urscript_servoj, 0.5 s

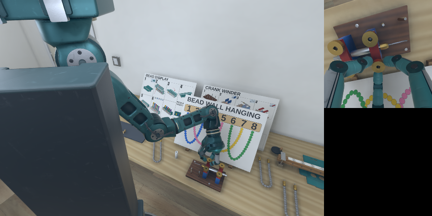R joints 70 24 70 -40 -99 -87, 160 -423 82, 0 1 -100, 98 21 0, 24, tips 0 -20 152, 18 10 153, -17 10 153. Torso joints 840. Base. Camera -343 -175 738, 83 -4 -56, -7 -100 -3
servoj([1.2220, 0.4242, 1.2223, -0.6967, -1.7233, -1.5135])
rq_move(214)
set_thumb([0.000, -0.020, 0.152])
set_index([0.018, 0.010, 0.153])
set_middle([-0.017, 0.010, 0.153])
set_torso([0.840])
set_base([0.000, 0.000, 0.0000])

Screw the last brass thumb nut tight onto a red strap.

servoj([1.3028, 0.2054, 1.5560, -0.3505, -1.1535, -2.5972])
rq_move(221)
set_thumb([0.000, -0.018, 0.152])
set_index([0.015, 0.009, 0.152])
set_middle([-0.015, 0.008, 0.152])
set_base([0.000, 0.000, 0.0001])
